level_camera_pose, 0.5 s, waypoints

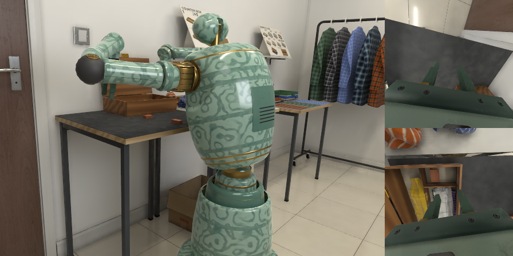R -151 169 1729, 0 100 1, 87 1 -50, 41. L -351 153 1266, -15 98 14, -74 -20 65, 45. Base. Camera 1094, 1 22 98, 100 -4 0
R462542682500600501587501450041 L412538566485598514426480565045 B500500500

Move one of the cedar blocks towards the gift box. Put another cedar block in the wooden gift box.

R471542650498600502600502503046
